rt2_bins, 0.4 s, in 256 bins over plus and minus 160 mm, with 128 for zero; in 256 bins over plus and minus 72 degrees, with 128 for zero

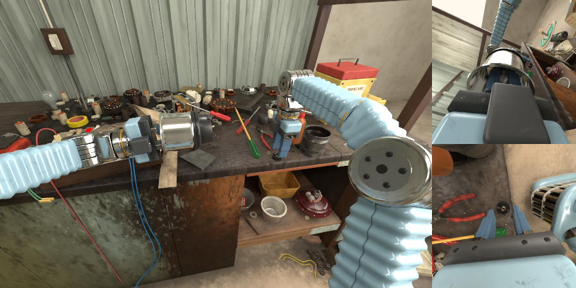R 524 -320 40, 0 1 -100, -100 2 0, 39. L 441 -17 192, 2 -100 9, -19 -10 -98, 20. Camera 60 -16 417, 81 -15 -57, -18 -98 0

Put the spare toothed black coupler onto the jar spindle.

0 129 128 114 128 128 129 149 128 128 128 128 128 128 226
